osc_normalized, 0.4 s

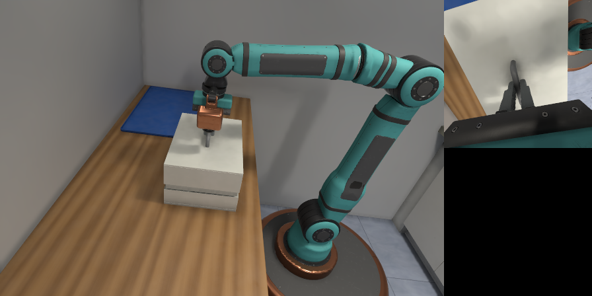R 508 124 1001, 0 0 -100, -97 -22 0, 11. Base. Camera 322 850 1442, 16 -82 -55, -96 -26 12

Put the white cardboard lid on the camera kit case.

[0.002, 0.001, -0.055, 0.000, 0.000, 0.000, 1.00, 0.000, 0.000, 0.000]
